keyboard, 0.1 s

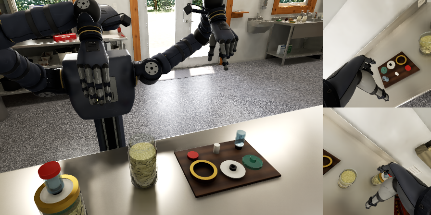R -162 233 533, 0 100 0, 27 0 -96, 96, tips 15 -12 123, 21 106 124, 4 106 125, -13 107 122, -28 104 102. L 195 216 728, 0 100 0, -27 0 96, 71, tips 15 12 123, 15 -105 124, 6 -43 76, -10 -40 67, -22 -39 61. Camera 568, -1 48 88, 100 2 0

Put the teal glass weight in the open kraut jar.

L> d2 f4 s3 x15 thumb 0 -3 0 index 1 2 0
